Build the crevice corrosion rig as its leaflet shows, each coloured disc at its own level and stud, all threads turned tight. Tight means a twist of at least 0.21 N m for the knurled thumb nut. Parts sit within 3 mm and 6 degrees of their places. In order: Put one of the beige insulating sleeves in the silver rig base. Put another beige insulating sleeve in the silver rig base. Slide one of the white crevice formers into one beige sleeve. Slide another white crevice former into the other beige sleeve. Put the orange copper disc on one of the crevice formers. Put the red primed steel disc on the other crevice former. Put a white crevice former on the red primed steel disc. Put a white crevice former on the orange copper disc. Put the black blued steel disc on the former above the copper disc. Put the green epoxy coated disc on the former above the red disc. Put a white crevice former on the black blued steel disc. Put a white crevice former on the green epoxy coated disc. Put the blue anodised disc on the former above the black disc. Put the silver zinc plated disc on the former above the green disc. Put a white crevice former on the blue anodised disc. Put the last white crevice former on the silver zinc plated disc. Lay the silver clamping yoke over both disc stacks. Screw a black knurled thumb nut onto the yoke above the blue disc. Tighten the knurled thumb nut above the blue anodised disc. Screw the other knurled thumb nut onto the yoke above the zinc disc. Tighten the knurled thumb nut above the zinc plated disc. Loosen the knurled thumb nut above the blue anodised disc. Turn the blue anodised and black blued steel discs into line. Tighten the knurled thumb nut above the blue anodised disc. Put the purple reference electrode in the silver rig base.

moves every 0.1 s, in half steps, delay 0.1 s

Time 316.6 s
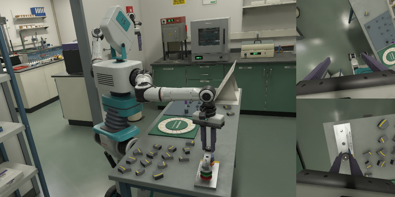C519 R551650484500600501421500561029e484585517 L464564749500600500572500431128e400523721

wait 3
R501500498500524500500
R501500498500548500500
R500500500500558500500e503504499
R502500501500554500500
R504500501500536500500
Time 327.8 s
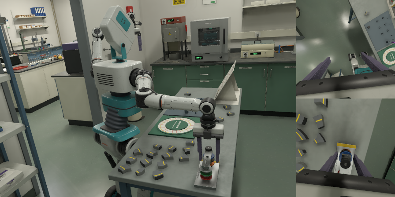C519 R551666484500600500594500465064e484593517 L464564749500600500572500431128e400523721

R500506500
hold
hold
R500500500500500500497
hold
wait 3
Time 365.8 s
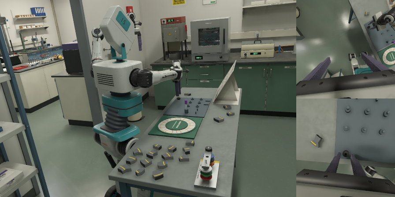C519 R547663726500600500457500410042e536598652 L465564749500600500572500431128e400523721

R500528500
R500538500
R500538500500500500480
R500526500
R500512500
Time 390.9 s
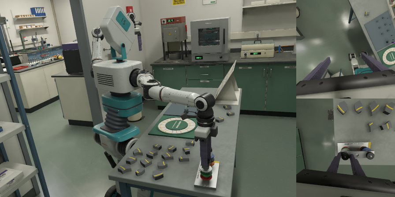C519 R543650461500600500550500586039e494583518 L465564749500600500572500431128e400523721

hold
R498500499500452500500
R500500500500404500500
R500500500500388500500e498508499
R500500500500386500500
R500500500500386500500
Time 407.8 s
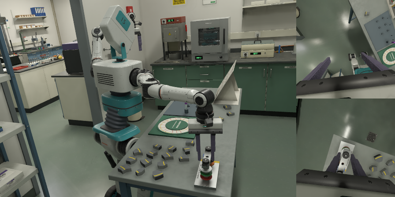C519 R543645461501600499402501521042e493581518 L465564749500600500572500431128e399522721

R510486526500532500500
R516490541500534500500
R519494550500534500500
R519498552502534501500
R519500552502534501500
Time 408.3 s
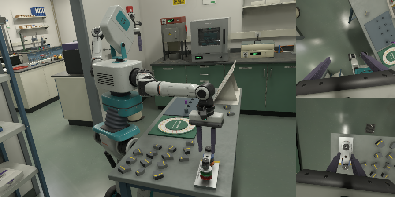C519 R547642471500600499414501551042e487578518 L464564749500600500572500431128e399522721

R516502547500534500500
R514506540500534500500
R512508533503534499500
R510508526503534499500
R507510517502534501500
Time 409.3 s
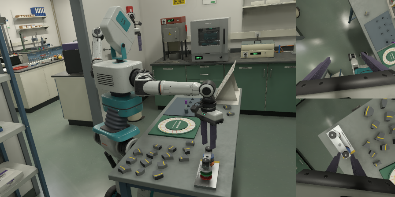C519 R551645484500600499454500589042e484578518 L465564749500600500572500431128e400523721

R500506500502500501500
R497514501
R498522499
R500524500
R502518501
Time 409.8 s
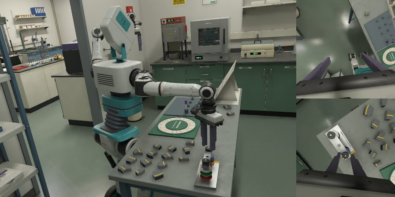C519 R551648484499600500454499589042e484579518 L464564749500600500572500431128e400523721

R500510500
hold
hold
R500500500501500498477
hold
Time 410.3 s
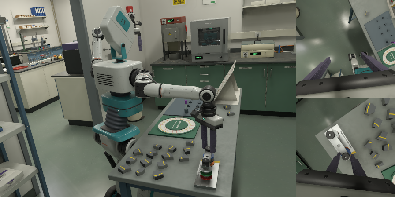C519 R551650484500600500454500589042e484580518 L464564749500600500572500431128e400523721

hold
hold
hold
hold
hold
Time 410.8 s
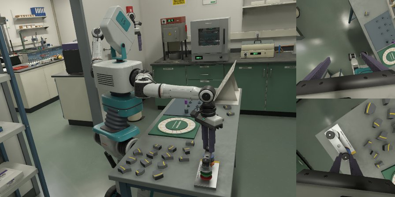C519 R551650484500600500454500589028e484580518 L465564749500600500572500431128e400523721

hold
R500498500500454500500
R500498500500408500500e503506499
R500498500500392500500
R500498500500392500500e503508499
R500498500500392500500
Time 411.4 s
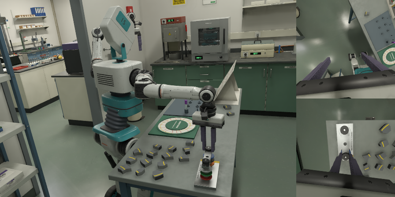C519 R551650484500600501410500543028e484581518 L465564749500600500572500431128e400523721

R500498500500392500500
R500498500500392500500e500504500
R500498500500390500500
R500498500498390499500
R500498500498392499500e501506498
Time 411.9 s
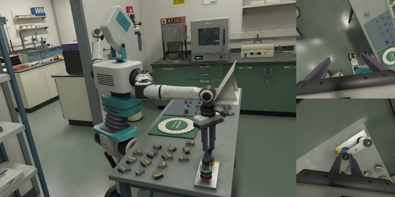C519 R551650484500600500417500444028e484582518 L465564749500600500572500431128e400523721

R500498500500392500500
R500498500500392500500
R502498501500392500500e500502500
R502498501500392500500
R502498501500392500500e500504500
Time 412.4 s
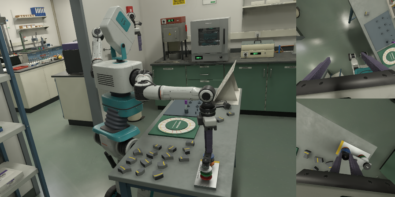C519 R551650484500600500505500400028e483583517 L465564749500600500572500431128e400523721

R502498501500392500500
R502498501500392500500e500508500
R502498501500392500500
R502498501500392500500
R502498501500392500500
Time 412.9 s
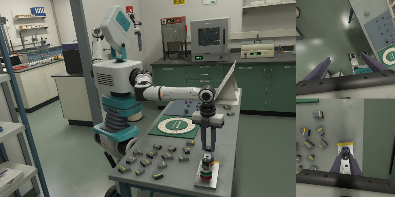C519 R551650484500600500588500453028e483584517 L464564749500600500572500431128e400523721

R502498501500392500500e497504501
R502498501500392500500
R502498501500392500500
R500498500500398500500e497504501
R500498500500426500500
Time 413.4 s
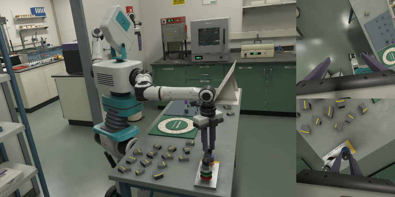C519 R551650484500600501580499559028e484585517 L464564749500600500572500431128e400523721

R500498500500460500500
R500498500500482500500
hold
hold
R500498500498502499534
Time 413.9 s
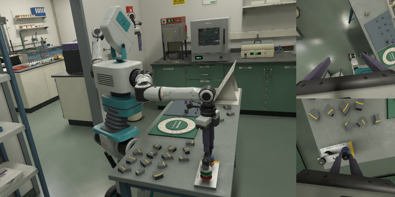C519 R551650484500600501568499574028e484585517 L465564749500600500572500431128e400523721

hold
hold
hold
hold
hold
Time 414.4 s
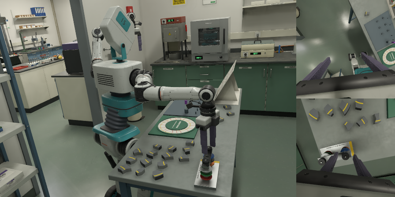C519 R551650484501600500568500573062e483585517 L465564749500600500572500431128e400523721

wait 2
R500500500500540500500
R500500500500580500500e500500500
R500500500500594500500
R502500501500594500500
R500500500500594500500e497502501
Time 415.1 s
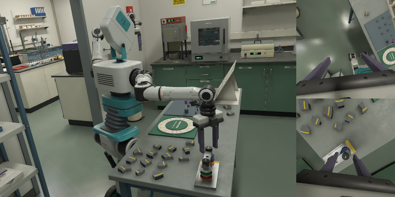C519 R551650484500600500594500533062e483584517 L465564749500600500572500431128e400523721

R500500500501590498500
R500500500501566498500
R500500500500536500500
R500500500500516500500
hold
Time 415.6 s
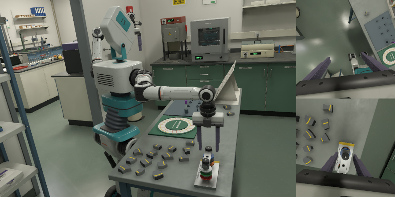C519 R551650484500600500594500466062e483584517 L464564749500600500572500431128e400523721

hold
R500512500
R500526500
R500538500
R499540502
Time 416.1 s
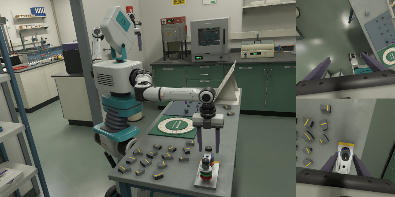C519 R551652484500600500593500464062e483585517 L464564749500600500572500431128e400523721

R501530503
R500516500
hold
hold
R500500500502500501481
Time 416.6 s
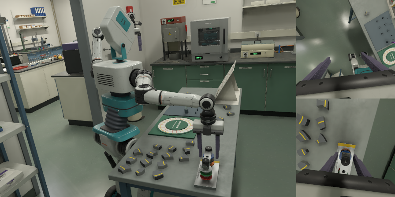C519 R551659484500600500593500464062e483587517 L465564749500600500572500431128e400523721

hold
hold
hold
hold
hold
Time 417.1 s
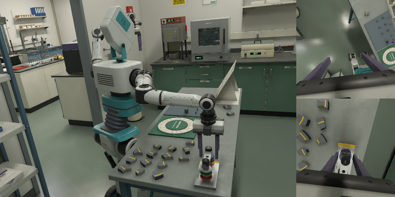C519 R551659485500600501593501464049e484587517 L465564749500600500572500431128e400523721

hold
R503500499498500499493
hold
hold
R502500501501512498500e499506497
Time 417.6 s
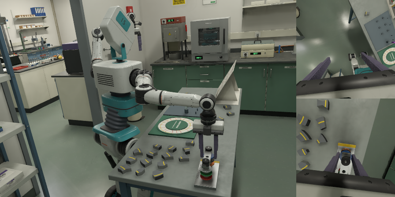C519 R551659485499600500593501464049e484587517 L464564749500600500572500431128e400523721

R500500500501526498500
R500500500501532498500
R500500500500530500500
R500500500500508500500
R499500502500482500500
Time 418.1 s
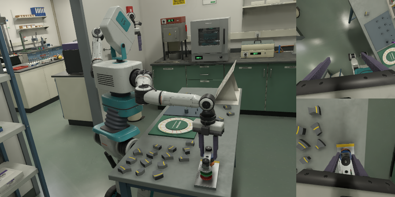C519 R551659485500600500584500446048e483588517 L465564749500600500572500431128e400523721

R501500503500470500500e501504498
R502500501500466500500
R504500501500466500500
R504500499500466500500
R503500497500466500500
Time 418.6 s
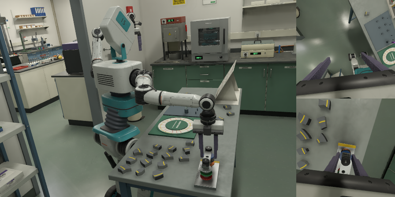C519 R551659485500600500595500470048e484588517 L464564749500600500572500431128e400523721

R503500497500468500500
R503500497498480499500
R503500497498492499512
hold
hold
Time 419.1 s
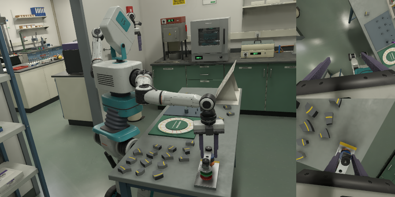C519 R552659485500600500599500488060e484588517 L464564749500600500572500431128e400523721

hold
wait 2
R498494499
R497486501e494500500
R497480501
R499478502
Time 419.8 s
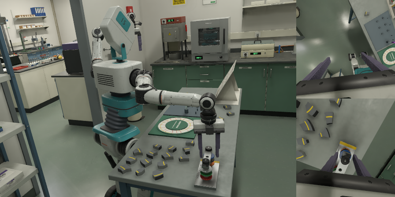C519 R551658484500600500599500488060e484587517 L465564749500600500572500431128e400523721

R500472500
R500470500
R500478500
R500488500
hold
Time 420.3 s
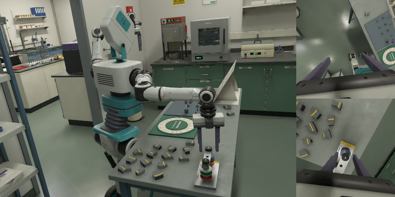C519 R551650485500600500599500488060e484584517 L464564749500600500572500431128e400523721

R500498500
R500500500500500500491
hold
hold
hold
R500500500500500500491
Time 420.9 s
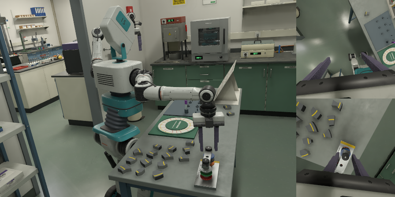C519 R551650484500600500599500488051e484584517 L465564749500600500572500431128e400523721

hold
R500500500500500500491
hold
R500500500500500500491
hold
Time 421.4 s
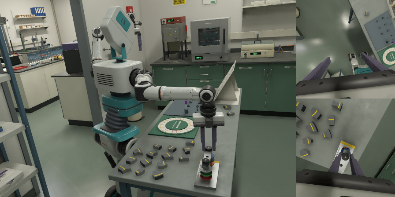C519 R551650484500600500599500488029e484584517 L464564749500600500572500431128e400523721

R500500500500500500491
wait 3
R500500500500546500500
R500500500500592500500e500500500
R500500500500606500500
R500500500500602500500e500500500
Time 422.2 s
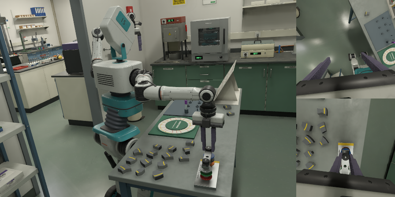C519 R551650484500600500579500438028e484584517 L465564749500600500572500431128e400523721

R500500500500588500500
R500500500500572500500
R500500500500562500500e503502499
R500500500500560500500
R500500500500562500500
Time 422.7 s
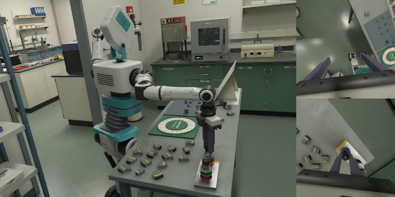C519 R551650484500600500525500403028e484583517 L465564749500600500572500431128e400523721

R500500500500562500500
R500500500500560500500
R500500500500560500500e500502500
R500500500500562500500
R500500500500562500500
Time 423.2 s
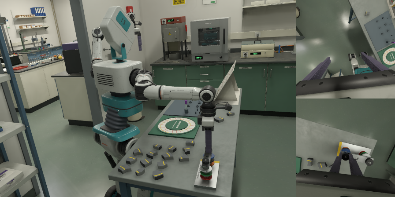C519 R551650484500600500462500408028e484583517 L464564749500600500572500431128e400523721

R500500500500560500500
R499500502500558500500e498504499
R499500502500544500500
R499500502500528500500
R499498502500522500500
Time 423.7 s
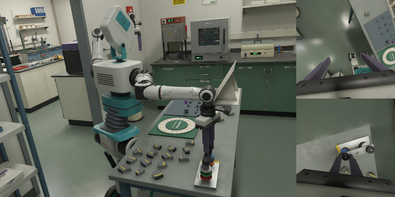C519 R551650484500600500425500434028e484583517 L465564749500600500572500431128e400523721

R499498502500520500500
R499498502500520500500
R499498502500520500500
R499498502500520500500
R499498502500520500500
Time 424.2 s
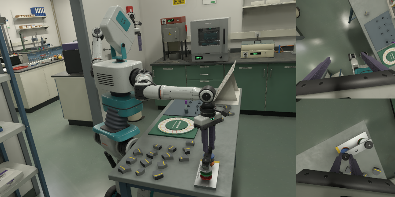C519 R551650484500600500414500450028e484582517 L465564748500600500572500431128e400523721

R499498502500520500500
R499498502500522500500
R499498502500522500500
R501498503500520500500
R501498503500520500500
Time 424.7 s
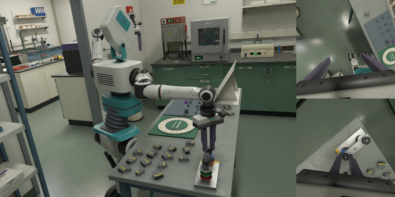C519 R551650484500600500406500466028e484582518 L465564748500600500572500431128e400523721

R501498503500520500500
R499498502500520500500e503504499
R499498502500520500500
R501498503500520500500
R501498503500520500500
